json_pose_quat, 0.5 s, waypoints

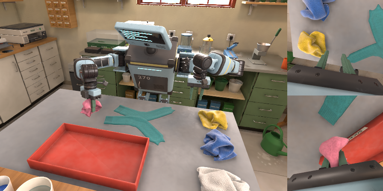R 645 -219 932, 16 1 -99, 41 91 7, 17. L 452 319 980, 0 1 -100, 0 -100 -1, 41. Base. Camera 1344 219 1476, -84 -19 -50, -23 97 2
{"right": {"position": [0.645, -0.219, 0.932], "rotation": [0.078, 0.213, 0.974, 0.020], "gripper": 0.017}, "left": {"position": [0.452, 0.319, 0.980], "rotation": [0.003, -1.000, -0.002, 0.002], "gripper": 0.041}, "base": [0.000, 0.000, 0.000]}

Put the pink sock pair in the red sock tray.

{"right": {"position": [0.773, -0.247, 0.912], "rotation": [0.208, 0.137, 0.968, 0.035], "gripper": 0.009}, "left": {"position": [0.452, 0.319, 0.979], "rotation": [0.002, -1.000, -0.002, 0.002]}}
